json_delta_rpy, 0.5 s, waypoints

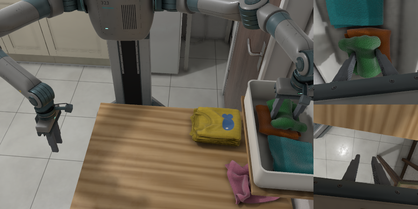R 649 -225 137, 10 0 -99, 99 -6 10, 35. L 674 606 360, -13 1 -99, -8 -100 0, 60. Base. Camera 1388 198 1184, -68 -2 -74, -2 100 -1

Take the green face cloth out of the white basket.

{"right": {"position": {"x": 0.0, "y": 0.1, "z": 0.1}, "rotation": {"roll": 0.1, "pitch": 0.0, "yaw": 0.0}}, "left": {"position": {"x": -0.2, "y": -0.1, "z": 1.7}, "rotation": {"roll": 0.0, "pitch": -0.3, "yaw": 0.0}, "grip": 0.28}}
